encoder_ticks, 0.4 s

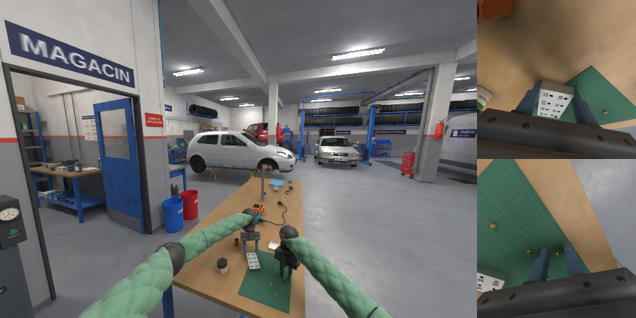R joints 58 4 -58 70 -127 103 69, 861 130 884, -7 2 -100, -28 -96 0, 28. L joints 65 33 -62 56 -96 104 -127, 928 334 880, -35 -22 -91, 52 -85 0, 56. Torso joints 742. Camera 152 44 1560, 89 43 -15, 43 -90 0
2707,2095,1386,2848,600,3224,2839,28,2787,2419,1337,2690,961,3229,597,56,742

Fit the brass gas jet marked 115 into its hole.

2701,2096,1383,2849,594,3214,2844,19,2787,2419,1338,2689,961,3229,597,46,742
